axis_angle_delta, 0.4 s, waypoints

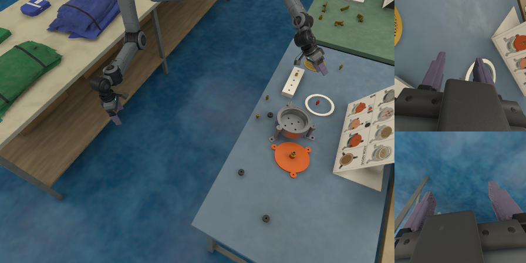R 483 -325 30, 9 11 -99, -99 -9 -9, 94. L 301 733 93, 34 59 -73, 88 8 47, 50. Base. Camera 1257 115 1041, -54 -3 -84, 2 100 -5

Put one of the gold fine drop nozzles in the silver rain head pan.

right position: 0.0 0.0 0.0
left position: -5.0 6.9 0.0; rotation: -0.10 0.85 -0.53 17.3; gripper: 4.1
base: 0.0 0.0 0.0
